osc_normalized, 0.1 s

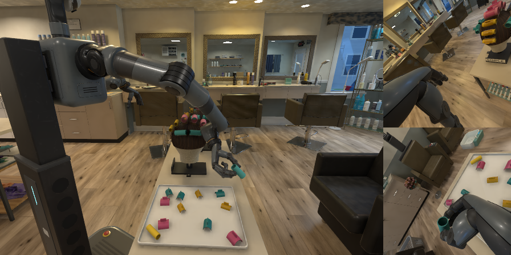R 263 -670 185, -7 -96 -28, -77 23 -60, 17, tips 14 27 123, 25 61 125, 6 60 124, -13 42 58. L 506 128 332, 0 0 -100, -100 0 0, 96, tips 17 13 122, 29 -106 123, 6 -107 125, -18 -107 121. Base. Camera -381 -857 568, 82 49 -30, 51 -86 -1

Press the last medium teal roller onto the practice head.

[0.128, 0.023, 0.066, -0.031, -0.109, -0.020, 0.96, 0.000, 0.000, 0.000, 0.000, 0.000, 0.000, 0.000, 0.000, 0.000, 0.000, 0.000, 0.000, 0.000, 0.000, 0.000, 0.000, 0.000, 0.000, -1.00, 0.000, 0.000, 0.000, 0.000, 0.000, 0.000, 0.000, 0.000, 0.000, 0.000, 0.000, 0.000, 0.000, 0.000, 0.000]
